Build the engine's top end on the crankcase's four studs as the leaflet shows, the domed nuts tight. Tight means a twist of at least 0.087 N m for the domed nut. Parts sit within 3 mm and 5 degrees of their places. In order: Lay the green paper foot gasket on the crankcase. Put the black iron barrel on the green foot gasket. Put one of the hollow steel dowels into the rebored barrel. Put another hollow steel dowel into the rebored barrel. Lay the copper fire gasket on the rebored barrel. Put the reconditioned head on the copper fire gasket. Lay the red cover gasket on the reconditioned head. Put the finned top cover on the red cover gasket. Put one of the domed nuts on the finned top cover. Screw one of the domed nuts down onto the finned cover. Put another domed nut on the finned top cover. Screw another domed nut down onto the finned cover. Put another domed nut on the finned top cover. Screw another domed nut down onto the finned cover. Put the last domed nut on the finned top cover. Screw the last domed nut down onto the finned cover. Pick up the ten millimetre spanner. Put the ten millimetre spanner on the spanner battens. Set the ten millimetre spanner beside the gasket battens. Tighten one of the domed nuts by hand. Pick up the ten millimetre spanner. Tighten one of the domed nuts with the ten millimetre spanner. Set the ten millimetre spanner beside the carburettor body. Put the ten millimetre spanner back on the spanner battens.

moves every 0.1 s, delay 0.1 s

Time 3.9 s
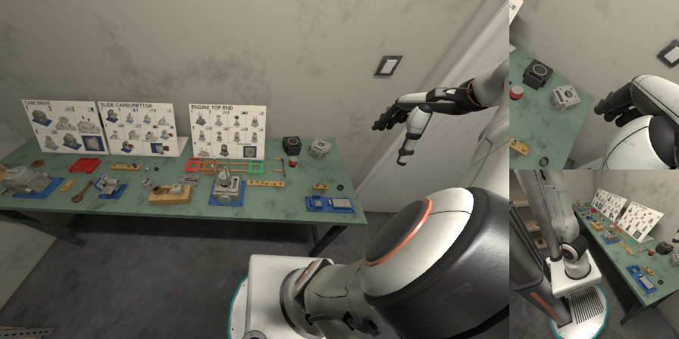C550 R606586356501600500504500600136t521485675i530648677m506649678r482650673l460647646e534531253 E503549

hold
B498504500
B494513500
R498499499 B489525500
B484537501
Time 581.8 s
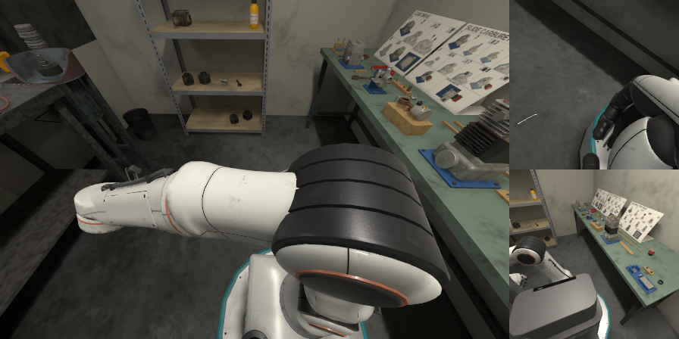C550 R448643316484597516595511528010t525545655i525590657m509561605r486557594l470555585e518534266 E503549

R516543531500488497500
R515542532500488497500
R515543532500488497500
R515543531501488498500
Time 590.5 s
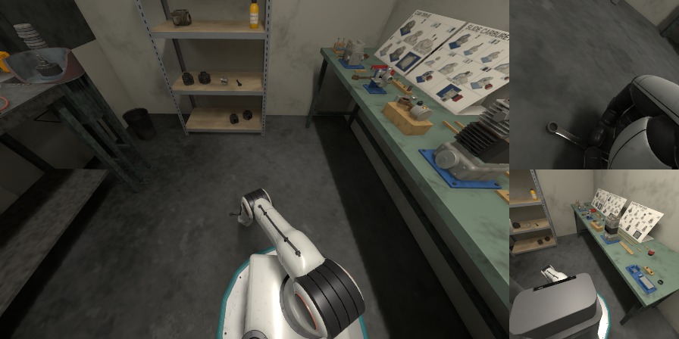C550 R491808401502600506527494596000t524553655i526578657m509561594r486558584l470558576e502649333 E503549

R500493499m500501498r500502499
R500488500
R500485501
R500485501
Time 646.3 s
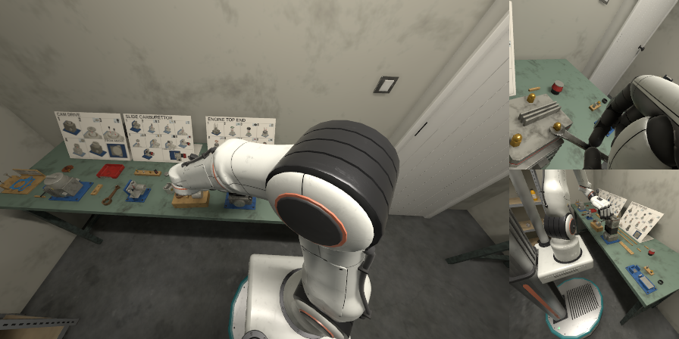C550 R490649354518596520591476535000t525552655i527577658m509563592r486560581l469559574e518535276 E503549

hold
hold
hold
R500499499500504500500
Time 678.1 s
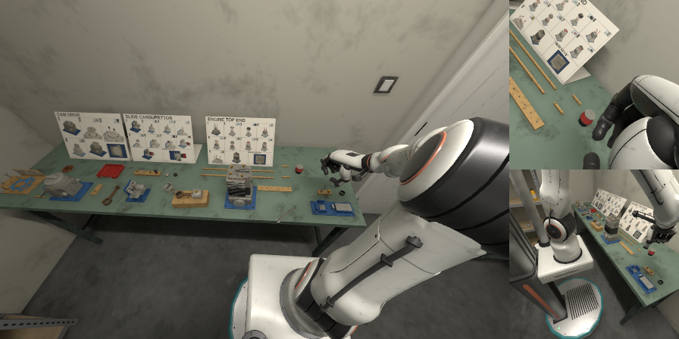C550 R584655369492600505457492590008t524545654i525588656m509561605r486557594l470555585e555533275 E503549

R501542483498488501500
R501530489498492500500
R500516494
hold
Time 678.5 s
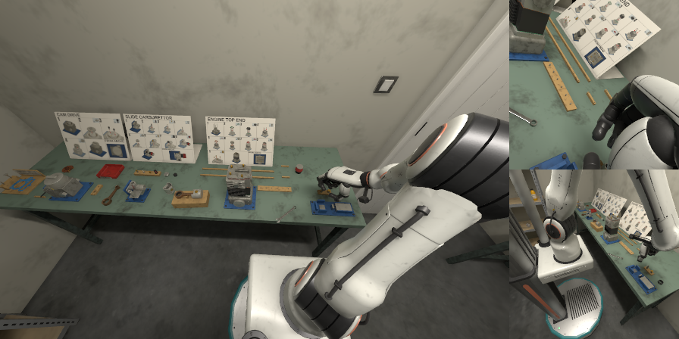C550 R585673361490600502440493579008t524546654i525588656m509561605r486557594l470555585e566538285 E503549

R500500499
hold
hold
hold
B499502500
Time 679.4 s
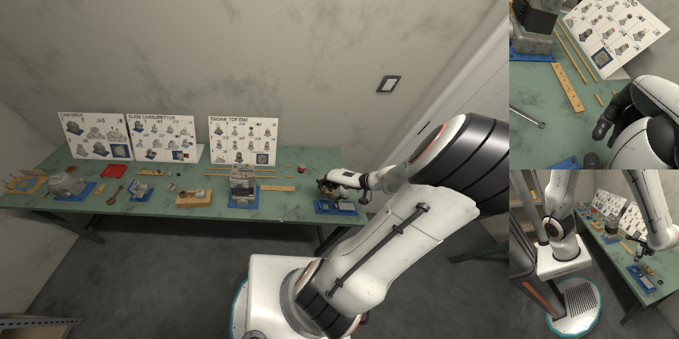C550 R585675361490600501439493579008t524545654i525588656m509561605r486557594l470555585e568539286 E503549

R498499499 B487557501
B487557500
B488554500
B489546501
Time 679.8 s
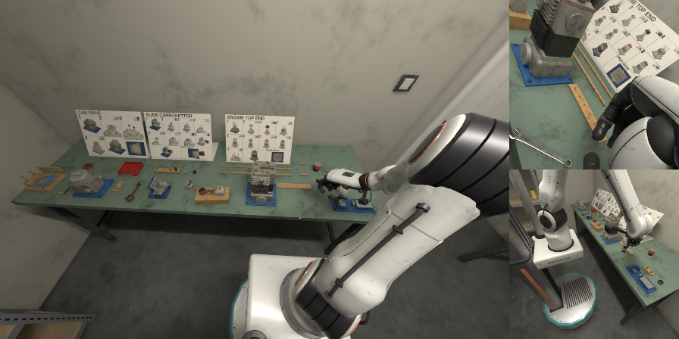C550 R586675361491600501439494579008t524546654i525588656m509561605r486557594l470555585e570539287 E503549

B492536501
B495523500
hold
hold
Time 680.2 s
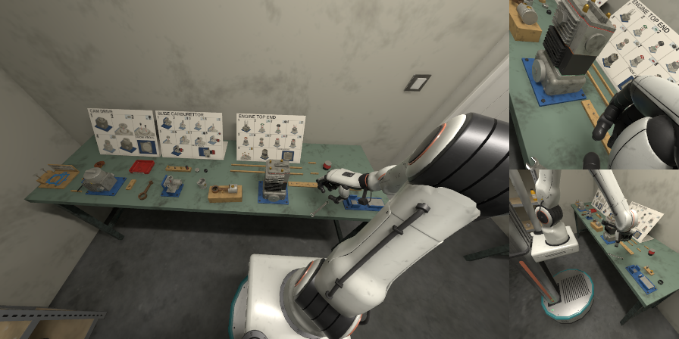C550 R586675361491600501439494579008t524546654i525588656m509561605r486557594l470555585e568538286 E503549

hold
hold
hold
hold
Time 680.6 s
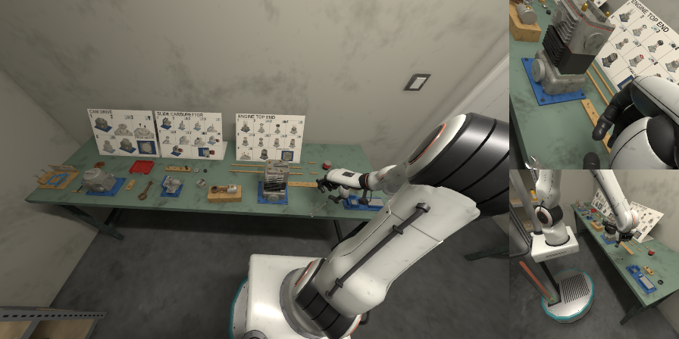C550 R586675361491600501439494579008t524546654i525588656m509561605r486557594l470555585e567539286 E503549

hold
R500508499
R500518499
R499529499
R499535499
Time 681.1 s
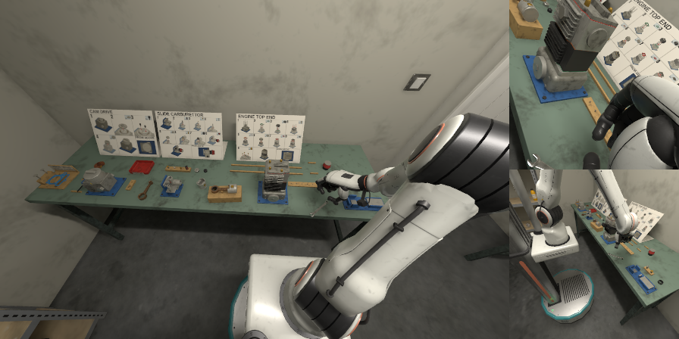C550 R586679361491600501439494579008t524546654i525588656m509561605r486557594l470555585e569540288 E503549

R499537499
R500536499
R500528499
R500519499
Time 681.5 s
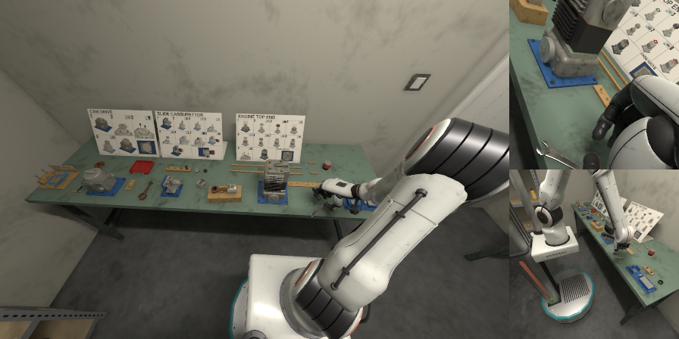C550 R586695361490600500439494579008t524546654i525588656m509561605r486557594l470555585e577547296 E503549

R499509499
hold
hold
R500499499
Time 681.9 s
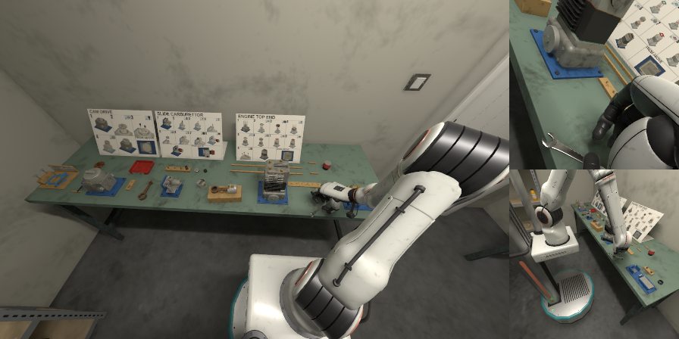C550 R586700361491600501439494579008t524546654i525588656m509561605r486557594l470555585e580550299 E503549

hold
R500503499
R501510498500501500500
R501514498
R501514498500501500500
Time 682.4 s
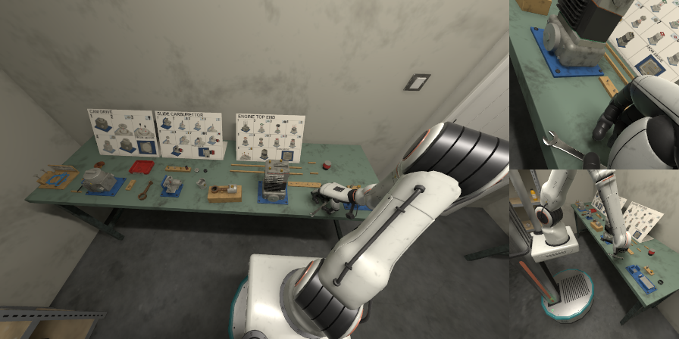C550 R586702360491600501440494580008t524546654i525588656m509561605r486557594l470555585e581551300 E503549

R501511499
R500507499500501500500
R500503500
R499501499
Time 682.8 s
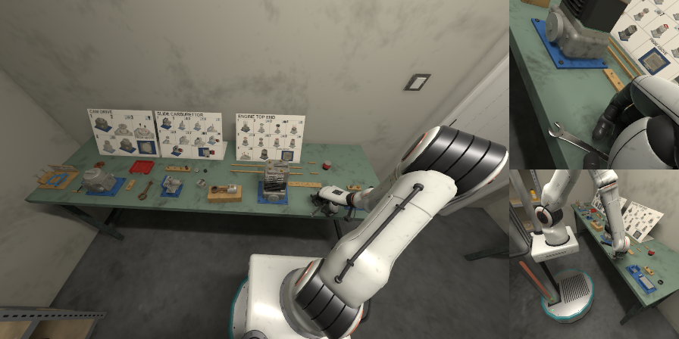C550 R586707360490600501441494580008t524546654i525588656m509561605r486557594l470555585e584554302 E503549

hold
hold
hold
R500501499
hold
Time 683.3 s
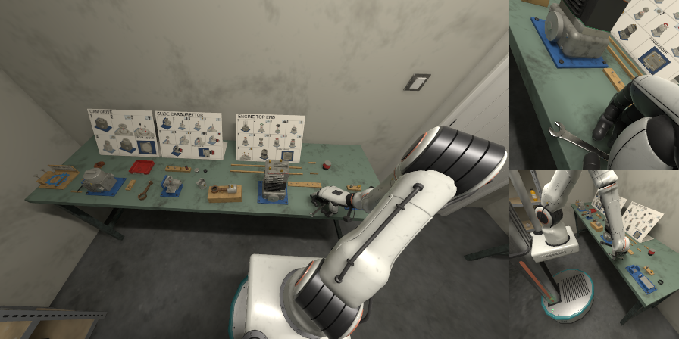C550 R586708360490600501441494580008t524546654i525588656m509561605r486557594l470555585e584555302 E503549

R500501499
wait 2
Rt500501501i500497500
R500501499t500504501i500495500
hold
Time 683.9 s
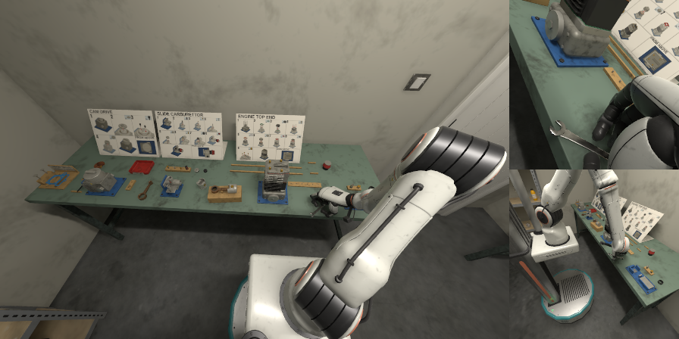C550 R586708360491600501441494580007t524546654i525587657m509561605r486557594l470555585e584555303 E503549

Ri501495500
Rt500503500i501495500
Ri501495500
Rt500503500i500495500
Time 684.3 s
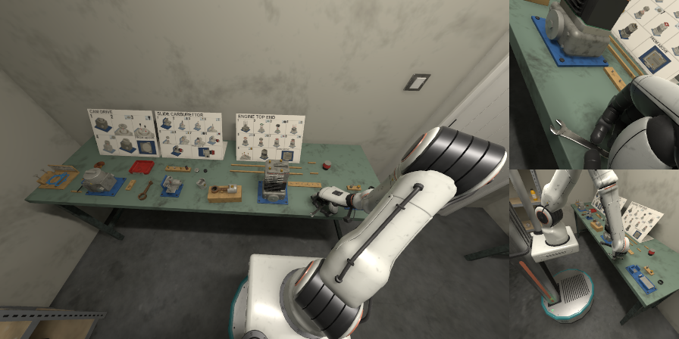C550 R587708360491600501441494580000t525550654i526581657m509561605r486557594l470555585e584555303 E503549

Rt500503501i500495500
Rt500503501i500495500
Rt500499500i500499499
Rt500501499i500498498m500501498r500500498l501500498
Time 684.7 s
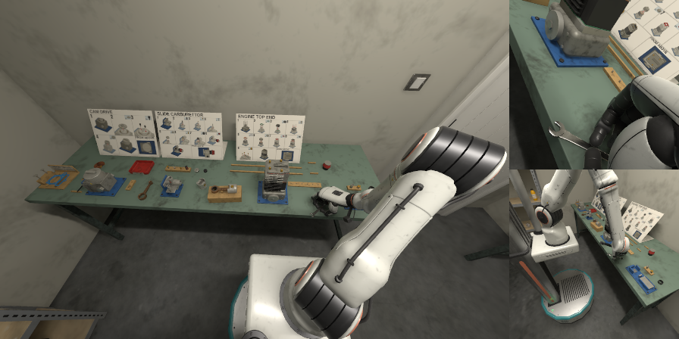C550 R586708360491600501441494580000t525552655i526578657m509561605r486557594l470555585e584555303 E503549

Rt500502498i500497497m500500495r500500496l501501496
Rt500503499r500500496
Rm500500495r500500496l501501496
Rm500500495r500500496l501501496
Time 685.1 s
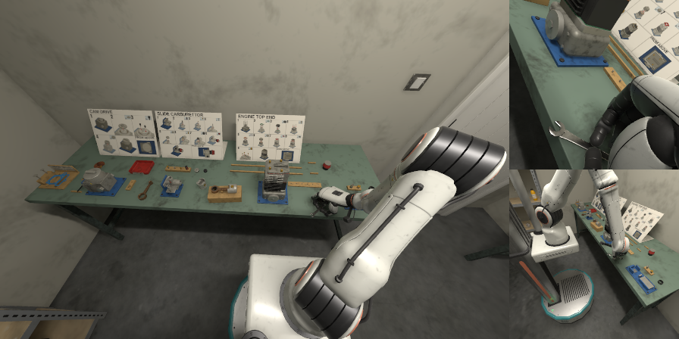C550 R586708360491600501441494580000t525552654i526577656m509561601r486557590l470556581e584555303 E503549

R500498500r500500496
R500496500m500500496r500501496l500501497
R499494499m500500496r500501496l500501497
R499492499
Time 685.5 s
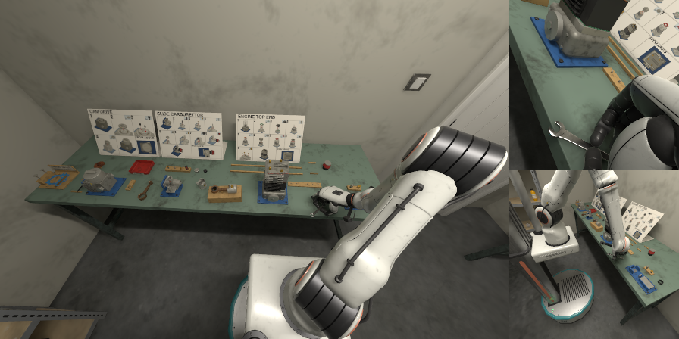C550 R586707360491600501441494580000t524552654i526577656m509562595r486558585l470557577e584555302 E503549

R500490499i500497499m500501497r499501497l500501497
R500490500
R499490500
R499490499i501496499r500502499
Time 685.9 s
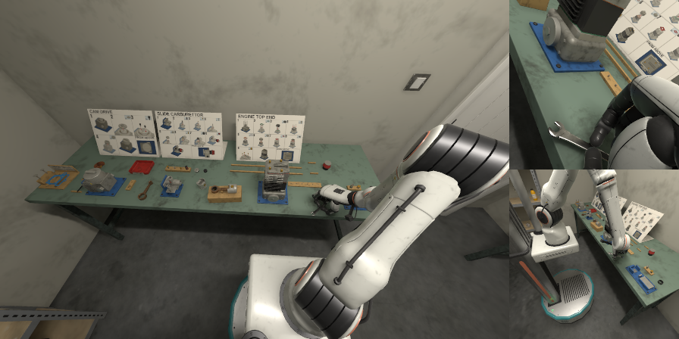C550 R587704360491600501441494580000t524552654i526577656m509563592r486559582l469559574e582552300 E503549

hold
R500497499
hold
hold
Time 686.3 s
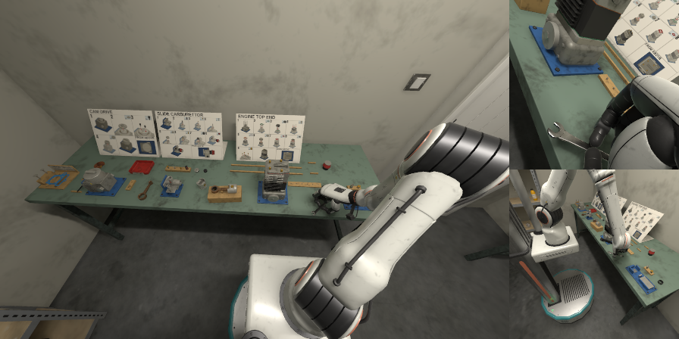C550 R586701360491600501441494580000t524552654i527577657m509563592r486560581l469559574e581551299 E503549

R500489505
R499478510
R497466513500499499500
R494458515500497500500
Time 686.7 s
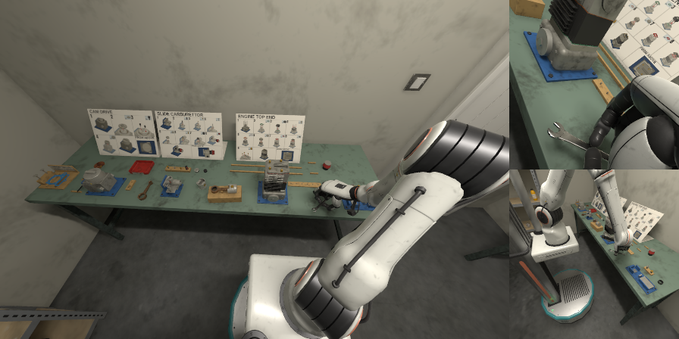C550 R586695363491600501441494580000t524552654i527577657m509563592r486560581l469559574e578549298 E503549

R489452515500494501500
R483451514500492501500
R478452514500491501500
R474454516500489501500
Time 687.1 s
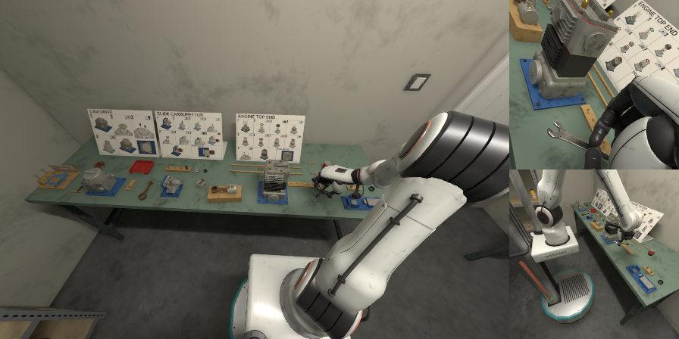C550 R581675369491600500434494575000t524552654i527577657m509563592r486560581l469559574e568541292 E503549

R472455519500487501500
R470457520500487502500
R469459521500486502500
R467462522500485502500
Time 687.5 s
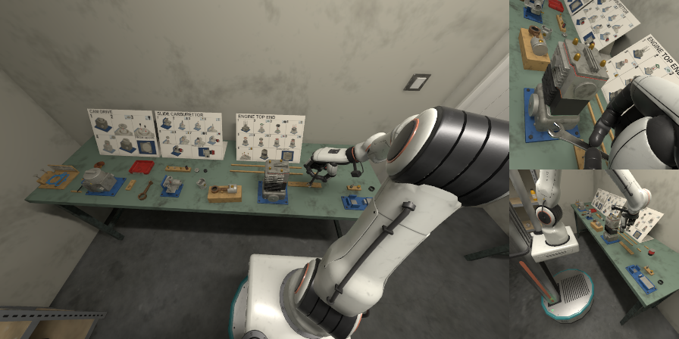C550 R568656377490600499421493561000t524552654i527577657m509563592r486560581l469559574e560537288 E503549

R465464524500485503500
R464467524500485503500
R462470526500484502500
R460474527501483502500
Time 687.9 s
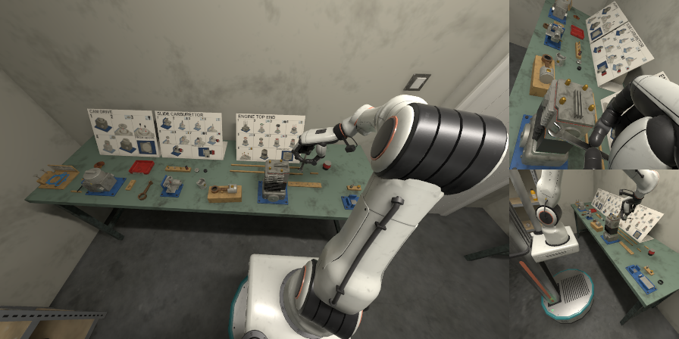C550 R553641387489599497409492542000t524552654i527577657m509563592r486560581l469559574e556538292 E503549

R458479527500482503500
R457483528500481503500t501504498i500497498
R456491530500481502500
R455498530500481502500
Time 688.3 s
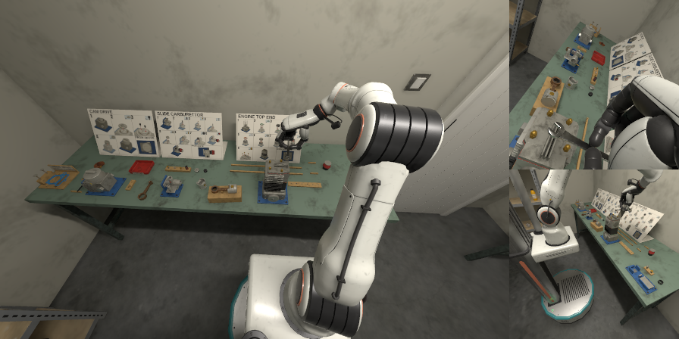C550 R534632399489599494402490515000t525552654i526577657m509563592r486560581l469559574e553544304 E503549

R457509528500482503500
R461519525500483503500
R472527515500488502500
R483529506501493501500
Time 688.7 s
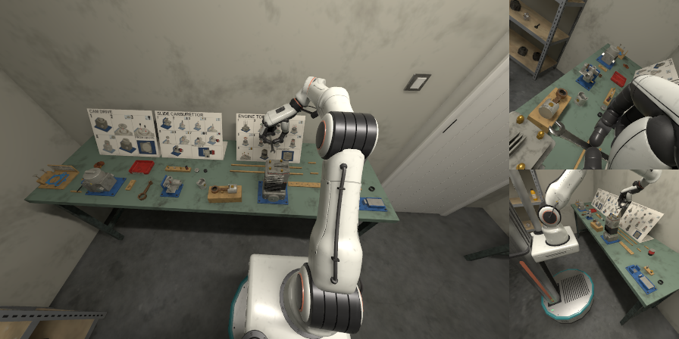C550 R517638410489599489401488488000t525553654i526577657m509563592r486560581l469559574e548558323 E503549

R494523497
R498516493501500501500
R501508495
hold
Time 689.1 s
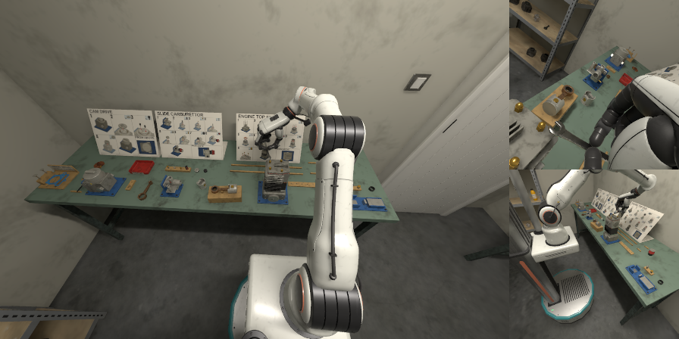C550 R513647409489599489402487484000t525553654i526577657m509563592r486560581l469559574e546562327 E503549

R501499499
hold
hold
R502501498501498503500
R503503497501497506500
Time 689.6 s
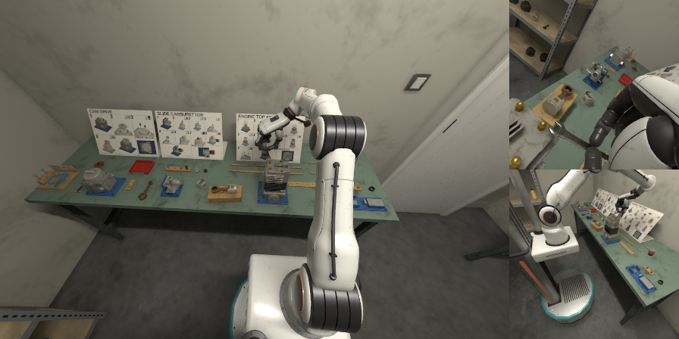C550 R513647409489599490402487484000t525553654i526577657m509563592r486560581l469559574e546562327 E503549

R503504497500497506500
R501504497
hold
hold
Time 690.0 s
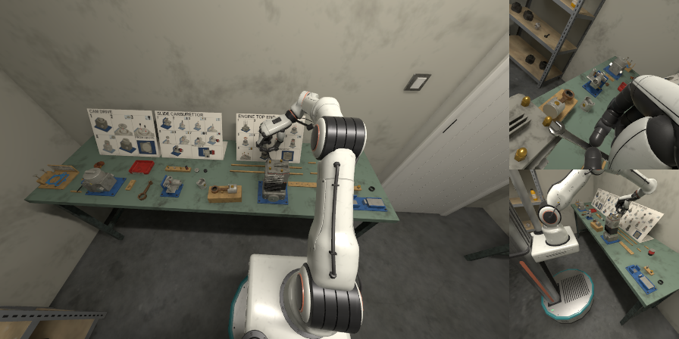C550 R514649409482598490404480481000t525553654i526577657m509563592r486560581l469559574e548564328 E503549

hold
hold
hold
R500499499500500501500
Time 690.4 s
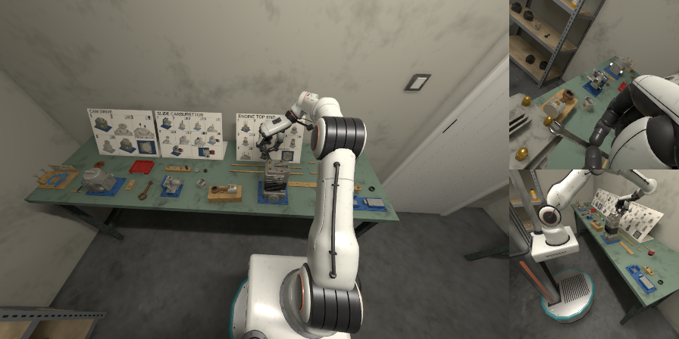C550 R514649409482598490404481481000t525554653i526576656m509563592r486560581l469559574e548564328 E503549

Rt500502500i501497499
R501499499499500502500
R502499498499500504500l500500501
R503500499499500506500m500500501r500500501
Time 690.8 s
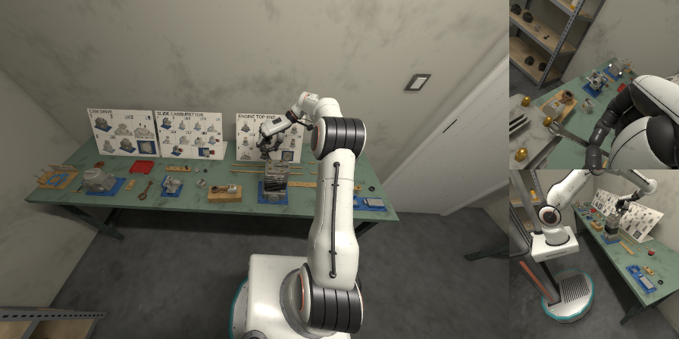C550 R514649409481597489404479481000t525555654i527574656m509563592r486560581l470559574e548565329 E503549

R503499499499500506500t500502500i500498500
R501499498499500505500t500502499
R500499496499500503500i500498499
R500500495t500503499i500497499m500501499r500500499
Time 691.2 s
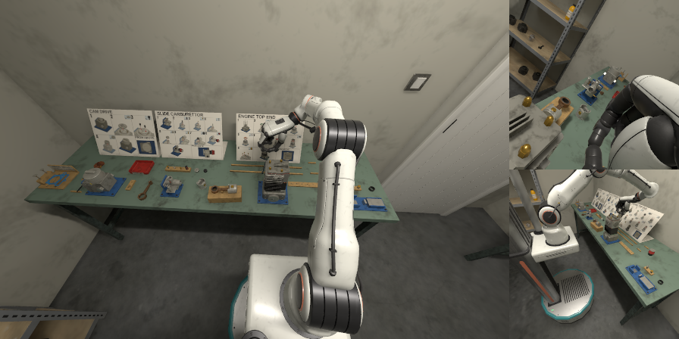C550 R514649408473595487406471481000t525555654i527573656m509563592r486560582l469559575e550567330 E503549

R501500495
hold
R500499498i500498499l501500499
Rt500502499m500499502r500499501l501499501
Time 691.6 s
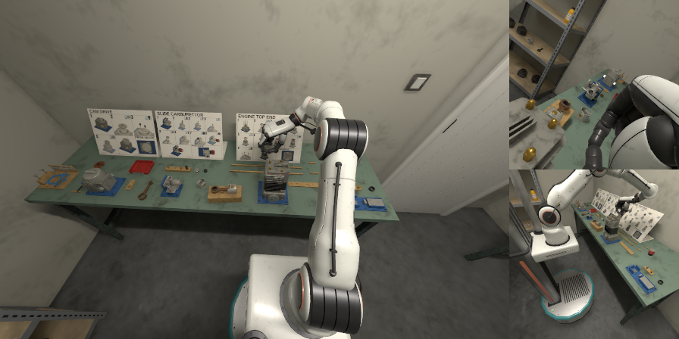C550 R514650407472595487407470481000t525556654i527573656m509564591r486560581l469559574e550566329 E503549

R501499499m500499503r500499503l501499502
Ri500499499m500499504l500499503
Rt500501499r500499503
Rm500500502
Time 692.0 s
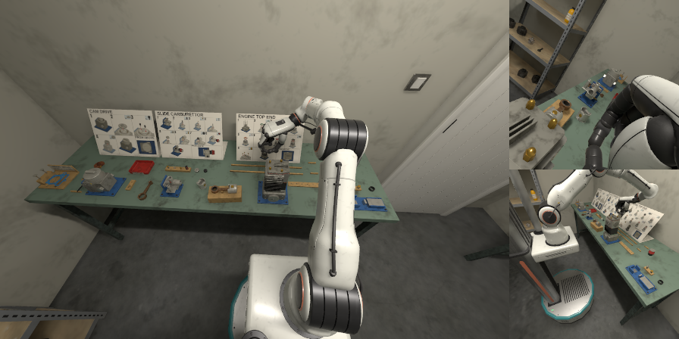C550 R514650407472595487407470481000t525556654i527573656m509562594r486559584l470558576e550566329 E503549

hold
Rm500500501l501500501
R502500500500501500500t500501500
R510500502501504498500t500497500i500504500m499500503r500500502l501499502
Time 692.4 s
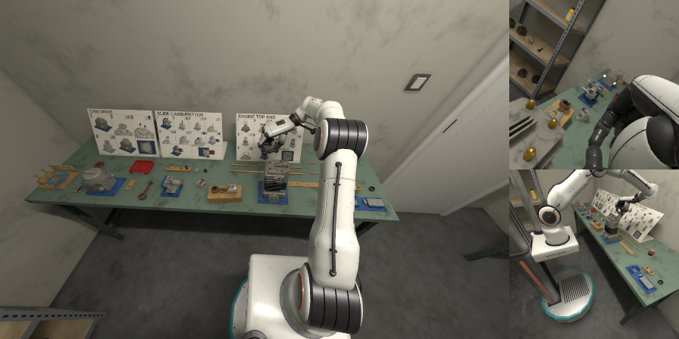C550 R514650407472595487407470481000t525555654i527574656m509562596r486558585l469557577e550566329 E503549

R521500506502507495500t500489502i499513500m499500507r500499506l500499502
R533500510503510493500t500486501i498517500m499500507r500499507l500500504
R540502514504513491500t500488501i498515500m500500507r500499506l500500504
R545502516503515490500m500500503
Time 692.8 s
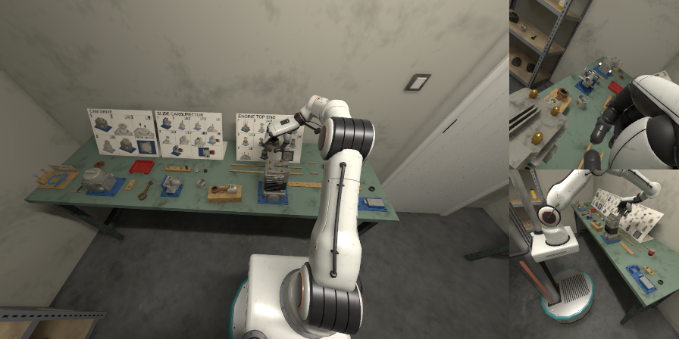C550 R523650410477597491403476490006t524547655i526585656m509562602r486557591l469556580e553564328 E503549

R546501516503516489500m500500502
R544502516503515488500l501499502
R541502515502513489500
R531501512502510492500t500501499
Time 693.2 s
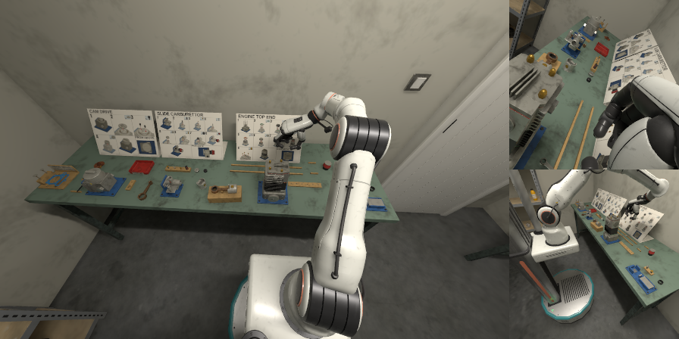C550 R543652418491600498401491512016t524540655i525593656m509562605r486557594l470556583e558562325 E503549

R521500508502507494500
R510499503501504496500
R503499500
hold
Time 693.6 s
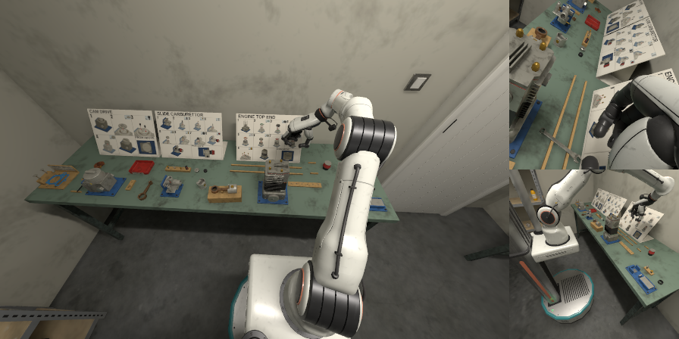C550 R553652422499600499403499523016t524541654i525593656m509562605r486557594l470556585e560562324 E503549

hold
hold
hold
R499499499
hold
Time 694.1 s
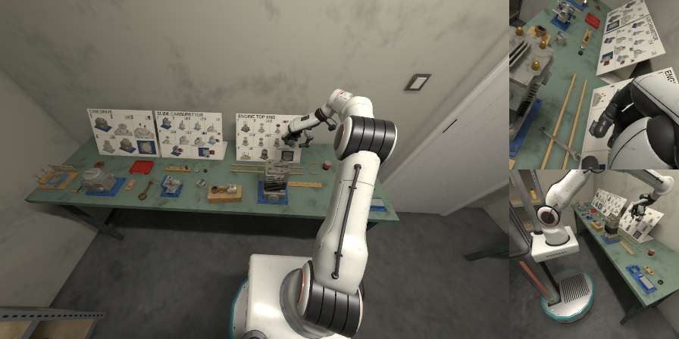C550 R553652422500600500403500523016t524541654i525593656m509562605r486557594l470556585e560562324 E503549

hold
R499498498
R494491496500498499500t500504500i500496500
R488482492500496498500
R477476486500492497500t500504500
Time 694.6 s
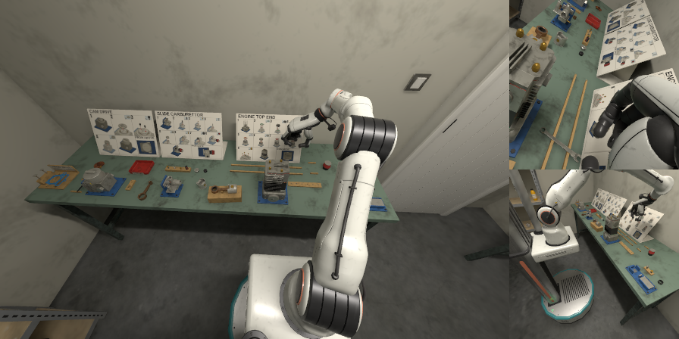C550 R552651422500600500402500522015t524541654i525592656m509562605r486557594l470556585e559561323 E503549

R468474480500489496500i500497500
R462477474500486495500t500502500
R460481470499485494500t500502500
R460489467499484494500t500501499i500497499m500500499r500500499l500500499
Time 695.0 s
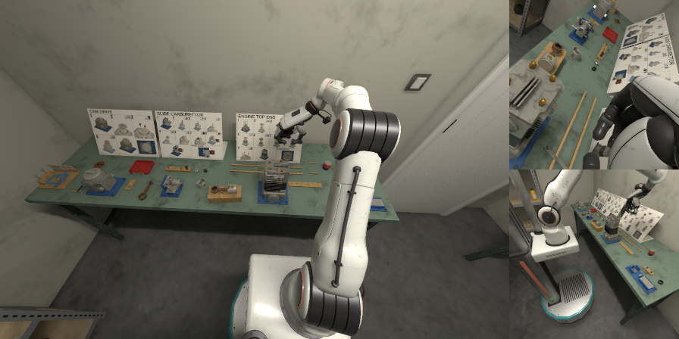C550 R540641414506600502400506507009t524545654i525589656m509562605r486557594l470556585e552553317 E503549

R461496465499483494500t500500501i500499500m500500501r499500500l500500501
R464505463499483495500t500501499i500498499m500501500l500500499
R470512465499485496500t500505498i501495498m500500497r500501496l500501497
R480516473499489497500t500501500i500499500m500501500r501500500l501500500
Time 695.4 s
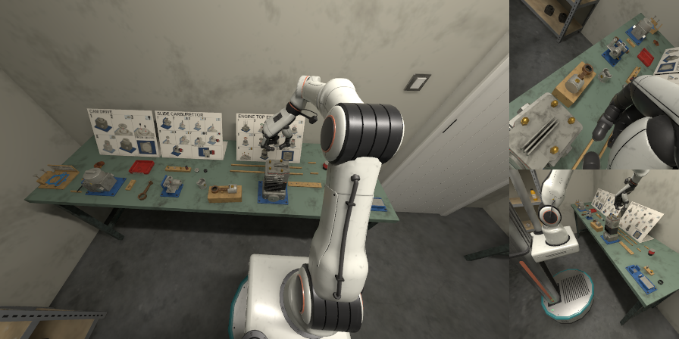C550 R524639400515599505403516483007t525546655i525587656m509561605r486557594l470556585e543545308 E503549

R488515483499493498500t500502499i500497499m500500499r500500498l501500499
R495509492t500497502i500502502m500500503r500500502l500500502
Rt500498501i500501501l500500501
R501499499499500501500r500500502
